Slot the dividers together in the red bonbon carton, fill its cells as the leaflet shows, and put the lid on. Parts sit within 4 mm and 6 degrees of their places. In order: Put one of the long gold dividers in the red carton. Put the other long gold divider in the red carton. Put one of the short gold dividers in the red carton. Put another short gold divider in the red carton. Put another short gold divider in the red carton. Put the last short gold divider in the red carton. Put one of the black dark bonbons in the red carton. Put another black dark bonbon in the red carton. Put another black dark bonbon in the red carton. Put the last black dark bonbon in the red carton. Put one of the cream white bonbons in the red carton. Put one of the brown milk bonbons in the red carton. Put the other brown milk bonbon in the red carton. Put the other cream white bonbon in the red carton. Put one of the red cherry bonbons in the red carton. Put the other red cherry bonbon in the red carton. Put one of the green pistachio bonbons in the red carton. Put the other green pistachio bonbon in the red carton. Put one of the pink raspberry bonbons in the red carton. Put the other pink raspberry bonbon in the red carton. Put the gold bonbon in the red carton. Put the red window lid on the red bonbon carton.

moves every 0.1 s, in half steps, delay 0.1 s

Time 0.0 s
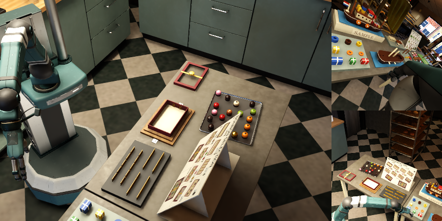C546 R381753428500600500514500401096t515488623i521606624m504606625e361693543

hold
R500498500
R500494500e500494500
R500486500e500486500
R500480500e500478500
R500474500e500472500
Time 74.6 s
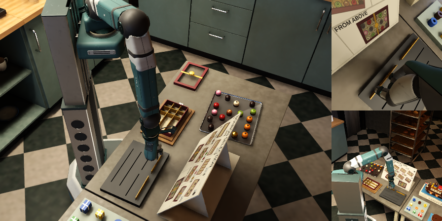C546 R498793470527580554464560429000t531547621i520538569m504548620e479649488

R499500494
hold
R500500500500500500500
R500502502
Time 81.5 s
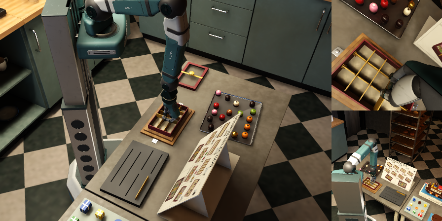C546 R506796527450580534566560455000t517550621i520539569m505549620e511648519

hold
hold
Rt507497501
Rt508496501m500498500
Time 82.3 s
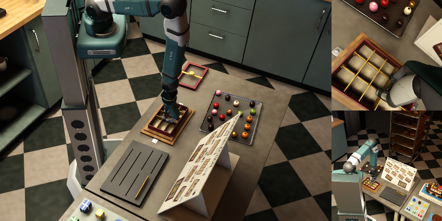C546 R506796527450580534566560455000t526545622i520538569m504547620e511648519

Rt503502500
Rt501502500
Rm500501500
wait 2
R498486496500502500500
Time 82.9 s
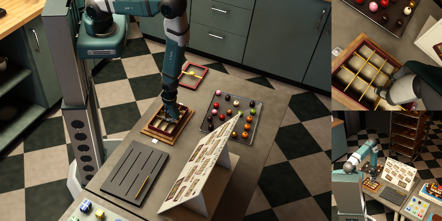C546 R506796527450580534566560455000t531546622i520538569m505548620e511648519

R495472491500504500500
R492466477500514500500
R488466461500524500500
R483480444500532500500
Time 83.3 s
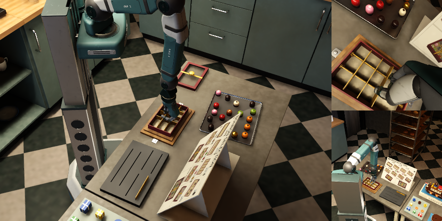C546 R505791525452580536563560451000t531546622i520538569m505548620e508644518

R482496438500536500500
R480504434500538500500
R480504434500538500500
R480504432500538500500
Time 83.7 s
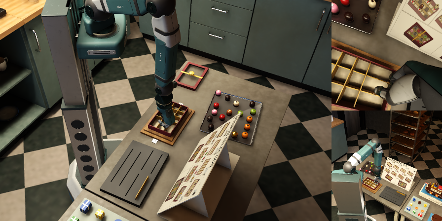C546 R502789514462580546551560438000t531546622i520538569m505548620e499642507

R478504430500538500500
R477504428500538500500
R477504426500538500500
R477504424500538500500
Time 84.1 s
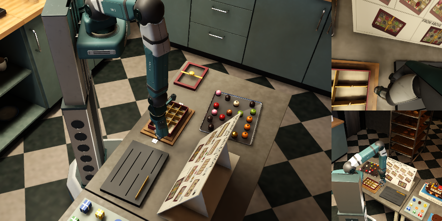C546 R498790497478580556529560425000t531546622i520538569m505548620e490643498

R477504422500536500500
R475504419500536500500
R476504417498538500500
R474504413498538500500
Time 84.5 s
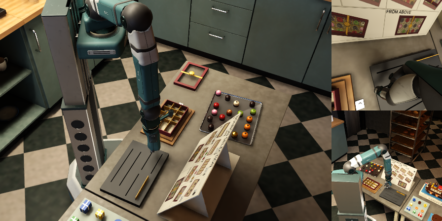C546 R493791480495579560507561421000t531546622i520538569m505548620e480646490

R472504411498538500500
R473506407500538500500
R473506403500538500500
R473506403498536500500
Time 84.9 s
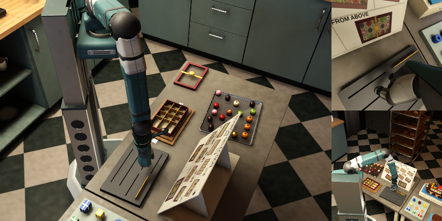C546 R489792461512580559483560422000t531546622i520538569m505548620e471650484

R471506405498534500500
R477504424498528500500
R485502446498520500500
R492500473498510500500
